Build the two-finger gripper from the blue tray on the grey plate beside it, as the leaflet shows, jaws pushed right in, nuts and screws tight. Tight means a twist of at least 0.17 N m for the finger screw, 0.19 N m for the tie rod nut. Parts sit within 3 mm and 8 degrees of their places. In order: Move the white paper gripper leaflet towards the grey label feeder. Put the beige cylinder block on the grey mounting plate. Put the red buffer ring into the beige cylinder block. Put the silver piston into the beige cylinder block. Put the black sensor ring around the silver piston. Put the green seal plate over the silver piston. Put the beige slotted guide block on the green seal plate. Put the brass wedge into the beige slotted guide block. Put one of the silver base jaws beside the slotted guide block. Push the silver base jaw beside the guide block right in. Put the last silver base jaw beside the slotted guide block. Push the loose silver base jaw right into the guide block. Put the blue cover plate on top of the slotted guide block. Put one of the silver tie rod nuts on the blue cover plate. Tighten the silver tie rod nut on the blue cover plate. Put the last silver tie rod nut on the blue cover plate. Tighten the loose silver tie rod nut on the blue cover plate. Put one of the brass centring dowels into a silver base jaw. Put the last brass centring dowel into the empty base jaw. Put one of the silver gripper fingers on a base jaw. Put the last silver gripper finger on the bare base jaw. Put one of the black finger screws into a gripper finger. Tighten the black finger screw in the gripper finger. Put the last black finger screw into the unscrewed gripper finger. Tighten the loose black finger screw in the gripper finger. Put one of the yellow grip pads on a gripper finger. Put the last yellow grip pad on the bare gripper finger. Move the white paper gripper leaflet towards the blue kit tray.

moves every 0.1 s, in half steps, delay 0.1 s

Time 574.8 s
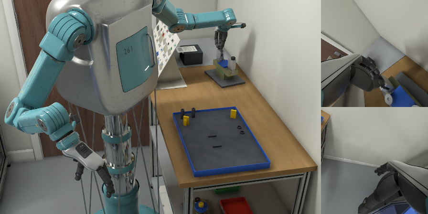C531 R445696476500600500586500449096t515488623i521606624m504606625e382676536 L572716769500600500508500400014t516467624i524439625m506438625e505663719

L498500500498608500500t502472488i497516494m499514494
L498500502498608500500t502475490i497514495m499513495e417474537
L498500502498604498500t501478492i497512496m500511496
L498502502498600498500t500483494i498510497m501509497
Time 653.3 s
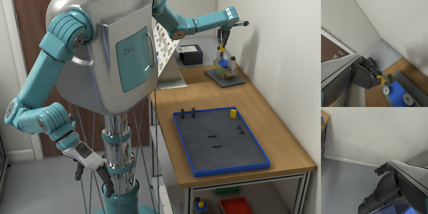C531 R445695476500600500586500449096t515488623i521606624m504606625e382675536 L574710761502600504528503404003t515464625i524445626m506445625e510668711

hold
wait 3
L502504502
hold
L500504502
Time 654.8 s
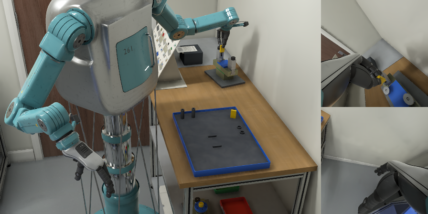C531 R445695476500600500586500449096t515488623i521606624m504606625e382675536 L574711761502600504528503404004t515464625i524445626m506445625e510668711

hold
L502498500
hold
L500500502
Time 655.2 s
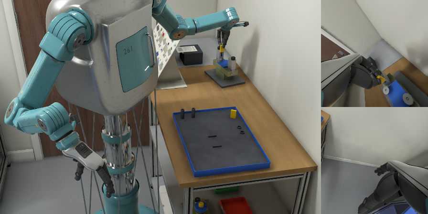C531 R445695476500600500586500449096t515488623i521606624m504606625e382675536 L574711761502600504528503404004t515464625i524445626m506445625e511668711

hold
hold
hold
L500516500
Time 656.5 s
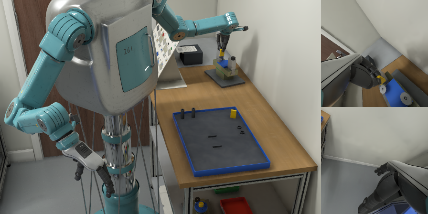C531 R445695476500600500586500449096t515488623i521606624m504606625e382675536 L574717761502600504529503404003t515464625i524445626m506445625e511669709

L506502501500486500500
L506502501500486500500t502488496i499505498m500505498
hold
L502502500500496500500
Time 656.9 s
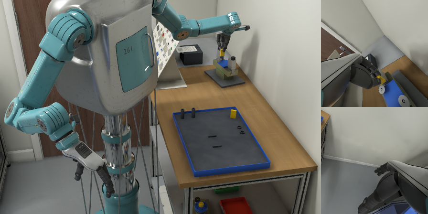C531 R445695476500600500586500449096t515488623i521606624m504606625e382675536 L575716762502600504537503407003t515463625i524445626m507444625e515667708

hold
hold
Lt501491497i499504499m499504498
Lt500497499i500501499m500501499
Lt500501500i500499500m500499500
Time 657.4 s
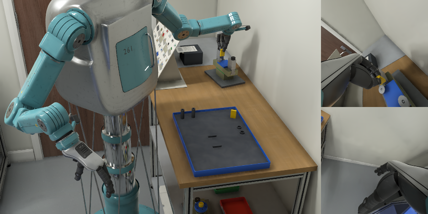C531 R445695476500600500586500449096t515488623i521606624m504606625e382675536 L575717762501600504538504408004t514464625i524445626m506444625e515667708

Lt500501500m500499500
Lt500502500i500498500m500498500
Lt501502500i500497500m500497500
Lt501505500i500493500m500493501
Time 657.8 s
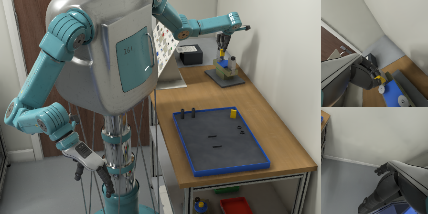C531 R445695476500600500586500449096t515488623i521606624m504606625e382675536 L575717762502600504538504408008t514466625i524443626m506443625e515667708

Lt501505500i500492500m500490501
Li500495500m500490501
Lm501491501
Lm501491502
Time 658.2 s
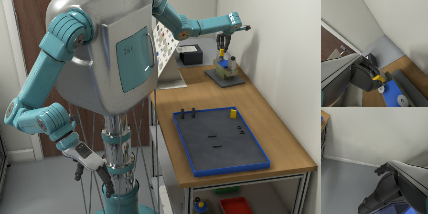C531 R445696476500600500586500449096t515488623i521606624m504606625e382675536 L575717761502600504538503408018t515470625i524436626m506438624e515667708

hold
Lm501491503
hold
L499498504500502500500m501491503
L500480498500508500500
L506464489500516500500m500491503
L515470464500538500500m500497501e465510512
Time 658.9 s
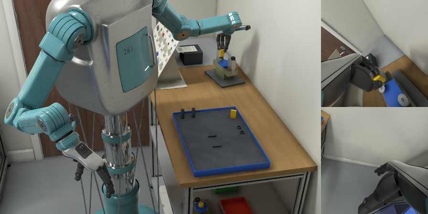C531 R445695476500600500586500449096t515488623i521606624m504606625e382675536 L575714761502600504535503406023t515471625i524436626m507430626e513668709

L524486439500558500500m499505499
L528494428498570502500m500507499
L529496424498574502500m500506499
L527498424498576500500m500503499
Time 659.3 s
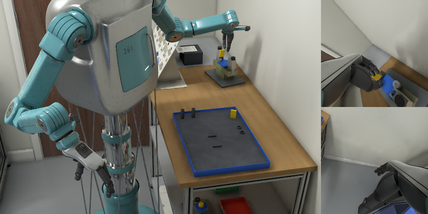C531 R445695476500600500586500449096t515488623i521606624m504606625e382675536 L580711748503600503493503400021t515471625i524436626m507434626e503671710

L525500423498576500500e456502518
L523500425498576500500e461494523
L521502425500574502500e467490522
L517504424500574502500e473486523
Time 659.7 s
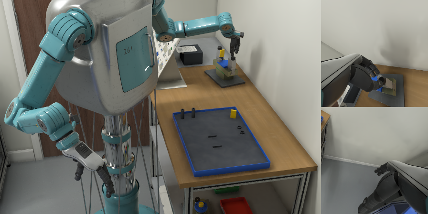C531 R445695476500600500586500449096t515488623i521606624m504606625e382675536 L585711732503600501442503419020t515471625i524436626m506436625e495671714

L515504423498576500500
L511506425498576500500
L509506424498576500500
L507508424498574500500
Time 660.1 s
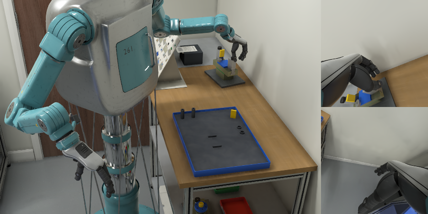C531 R445695476500600500586500449096t515488623i521606624m504606625e382675536 L588712716502600500408502461020t515471625i524436626m506436625e492667719

L504510425500574500500
L500512425500576502500
L498512424500576502500
L496514426498574500500
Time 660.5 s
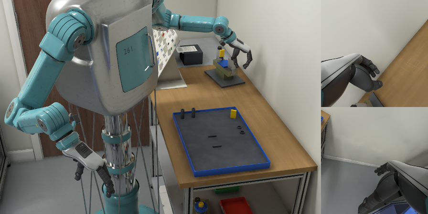C531 R445695476500600500586500449096t515488623i521606624m504606625e382675536 L588714699501600499401501514020t515471625i524436626m506436625e496659725

L492514425498574500500
L490516427500576500500
L488518426500576500500
L486518426500574500500
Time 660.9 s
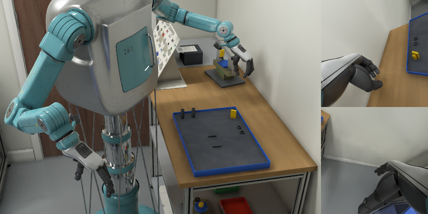C531 R445695476500600500586500449096t515488623i521606624m504606625e382675536 L586717684500600499423500564020t515471625i524436626m506436625e505653725

L482520425500574500500
L478522424500576500500
L476522424498576500500
L474524424500574500500
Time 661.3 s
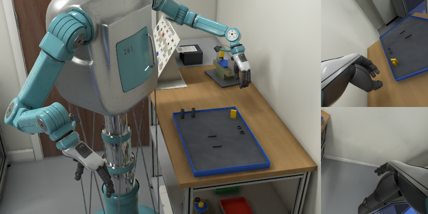C531 R445695476500600500586500449096t515488623i521606624m504606625e382675536 L582721670500600500461500592020t515471625i524436626m506436625e513656720

L470526425500574500500
L469526429500572500500
L472526435500564500500
L479528453500546500500
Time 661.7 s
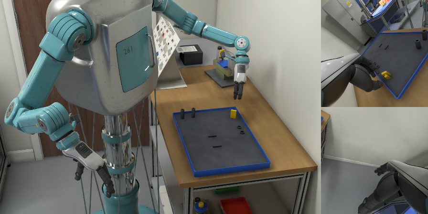C531 R445695476500600500586500449096t515488623i521606624m504606625e382675536 L576727654500600500514500599020t515471625i524436626m506436625e522662708

L487528473500526500500
L496518489500510500500
L500508498
L500502500
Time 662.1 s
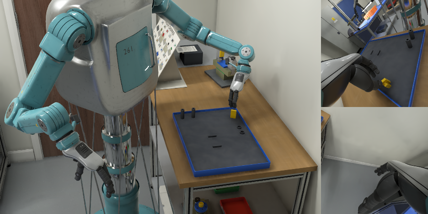C531 R445695476500600500586500449096t515488623i521606624m504606625e382675536 L573732647499600500536500593020t515471625i524436626m506436625e526665700

hold
hold
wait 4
L500498502
hold
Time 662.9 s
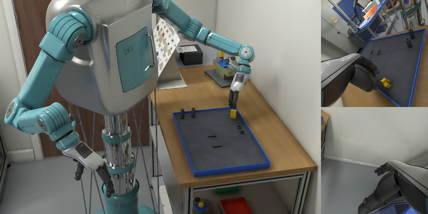C531 R445695476500600500586500449096t515488623i521606624m504606625e382675536 L573732647500600500536500593020t515471625i524436626m506436625e526665700

hold
hold
L500520498
L500538498
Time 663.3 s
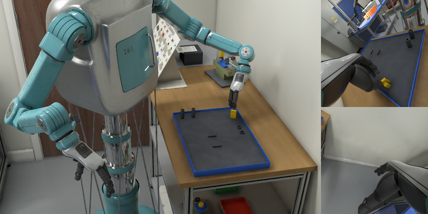C531 R445695476500600500586500449096t515488623i521606624m504606625e382675536 L573733647500600500536500593020t515471625i524436626m506436625e526666699

L500542500
L500534500
L500520500500500498500
hold
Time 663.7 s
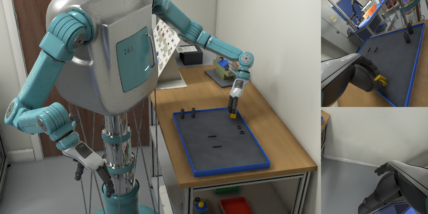C531 R445695476500600500586500449096t515488623i521606624m504606625e382675536 L573740647499600500536500593020t515471625i524436626m506436625e526668696

hold
hold
Lt500494500i500506500m500505500
hold
Lt500494500i500507500m500505500
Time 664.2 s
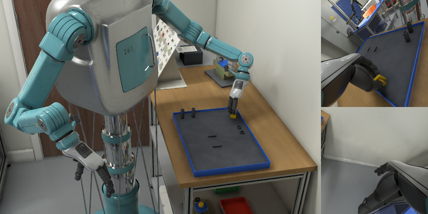C531 R445695476500600500586500449096t515488623i521606624m504606625e382675536 L573741647500600500536500593015t515468625i524439626m506438625e526668696

Lt500495500i499507500m500505500
Lt500495500i499507500m500505500
L500502500t500499499i500503499m500501500
Lt501494498i499503498m500501499
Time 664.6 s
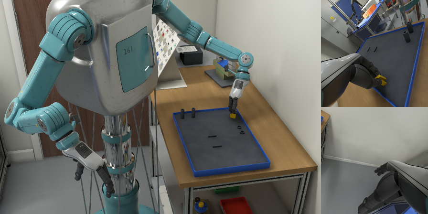C531 R445695476500600500586500449096t515488623i521606624m504606625e382675536 L573740647500600500536500593007t515465625i524444627m507443626e526668696

Lt501489496i499504498m500503498
Lt502487496i499505498m499504498
hold
L500488502500496500500m499505498
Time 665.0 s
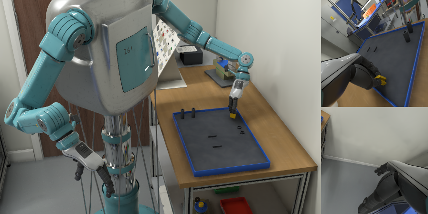C531 R445695476500600500586500449096t515488623i521606624m504606625e382675536 L574741647500600500536500593006t514464625i524445626m507442625e526668696

L500466508500490500500m500505498
L503454525500474500500
L503456545500450500500
L505460560500432500500
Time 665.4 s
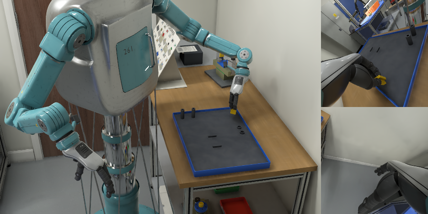C531 R445695476500600500586500449096t515488623i521606624m504606625e382675536 L574735649500600500527499596005t514464625i524446625m506443625e524666702

L506462564498426500500
L506462564498426500500
L506464564500426502500
L506464564500424500500
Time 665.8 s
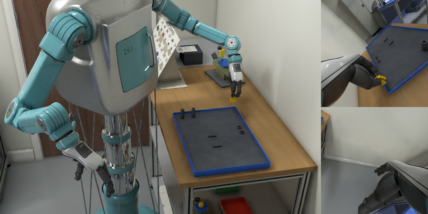C531 R445695476500600500586500449096t515488623i521606624m504606625e382675536 L575726664500600500470500595005t514464625i524446625m506443625e509656722

L506466564500424500500e441472541
L504468564500426500500e436494524
L504472564500424500500
L506472564500424500500
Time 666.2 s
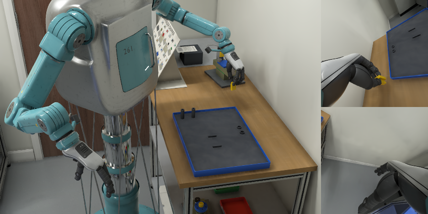C531 R445695476500600500586500449096t515488623i521606624m504606625e382675536 L576718678500600500425500566005t514464625i524446625m506443625e496653728

L507474567500424500500t503487496
L505476566500422500500
L505478566500422500500
L506478564500424502500
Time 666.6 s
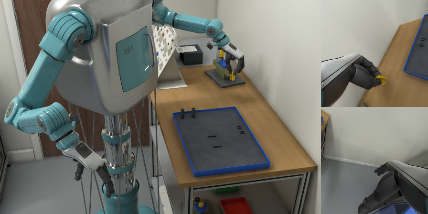C531 R445695476500600500586500449096t515488623i521606624m504606625e382675536 L577712692501600500401501515005t515464625i524446625m506443625e486662724

L506480564502424502500
L506482564502424502500
L504484564502424500500
L504484562500424502500
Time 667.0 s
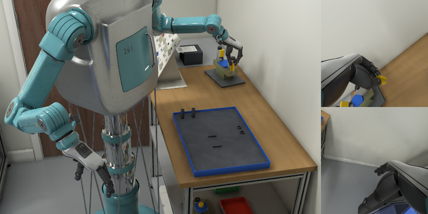C531 R445695476500600500586500449096t515488623i521606624m504606625e382675536 L579708706501600500408500461005t515464625i524446625m506443625e486669717

L504486562500424502500
L506488562500424502500e550514475
L506490562502424502500e557508479
L506490562502424502500e563502478
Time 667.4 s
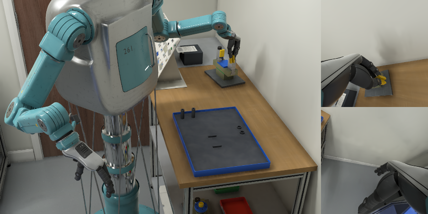C531 R445695476500600500586500449096t515488623i521606624m504606625e382675536 L579705718501600500436500423005t515464625i524446625m506443625e492672713

L507492560500424502500e568496477
L507492560500424502500e569490479
L506494562500424502500e573484480
L507498560500426502500e573478482
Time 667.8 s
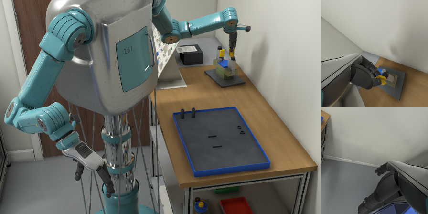C531 R445695476500600500586500449096t515488623i521606624m504606625e382675536 L581702733501600500494500400005t515464625i524446625m506443625e509671708

L508506554500432502500e571470483
L505520540502450502500
L502534519502474502500
L500534502t504487496
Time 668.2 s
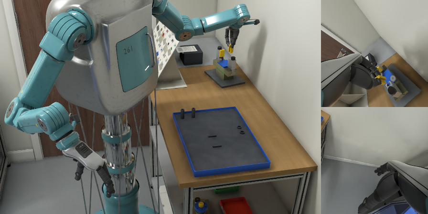C531 R445695476500600500586500449096t515488623i521606624m504606625e382675536 L582705744500600500536500407005t515464625i524446625m506443625e520666705

L500520498
L500506498
hold
hold
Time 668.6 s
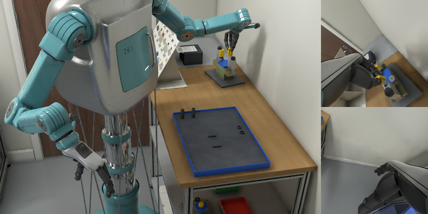C531 R445695476500600500586500449096t515488623i521606624m504606625e382675536 L582708744500600500537501407005t515464625i524445626m506443625e520667704

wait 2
L498502500490494498500
L498502502482488497500
L497500504482486497500
L497500504484488497500
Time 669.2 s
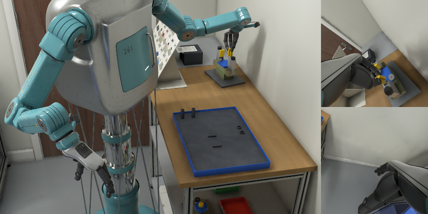C531 R445695476500600500586500449096t515488623i521606624m504606625e382675536 L581709744501600493542493409005t515464625i524445626m506443625e521666704

L500500502490492498500
hold
hold
L500504500500502502500
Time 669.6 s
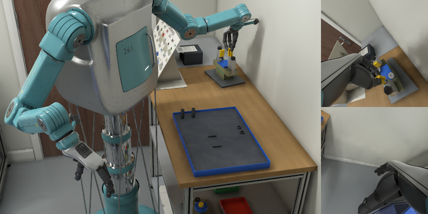C531 R445695476500600500586500449096t515488623i521606624m504606625e382675536 L581709744503599487546487412005t515464625i524445626m506443625e522665704

L500508500499504504500
L500508500
L500508500
L500506500
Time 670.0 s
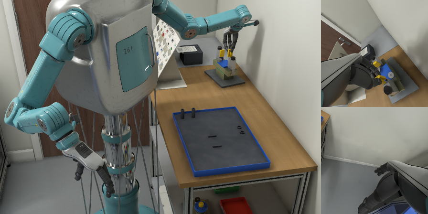C531 R445695476500600500586500449096t515488623i521606624m504606625e382675536 L581710744501599486545487411005t515464625i524445626m506443625e523665704

L500506500
hold
hold
hold
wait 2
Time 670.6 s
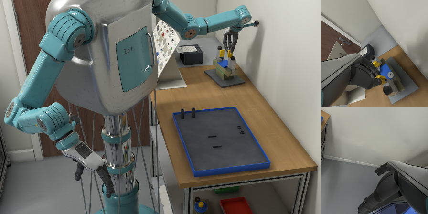C531 R445695476500600500586500449096t515488623i521606624m504606625e382675536 L581711744501599486545487411005t515464625i524445626m506443625e523665704

L502502500
hold
L502502502
L499502504
L498502502
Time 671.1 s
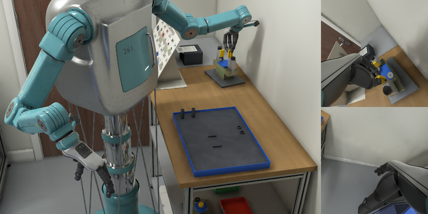C531 R445695476500600500586500449096t515488623i521606624m504606625e382675536 L581711744501599486545487412005t515464625i524445626m506443625e523664704

hold
L498502500
L498500498
L499500496
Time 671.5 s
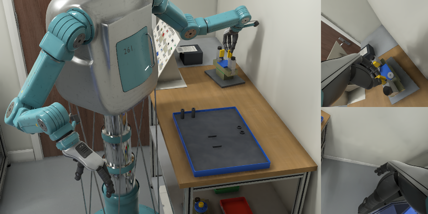C531 R445695476500600500586500449096t515488623i521606624m504606625e382675536 L581711744501599486545487411005t516464625i524445626m506443625e523665704

hold
L502500498
hold
L504500501
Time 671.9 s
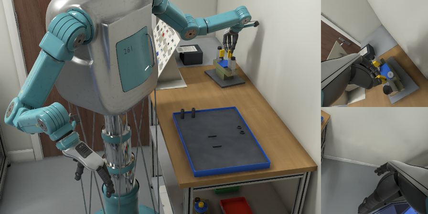C531 R445695476500600500586500449096t515488623i521606624m504606625e382675536 L581711744501599486545487411004t516464625i524445626m506444625e523665704

hold
hold
L498500502
hold
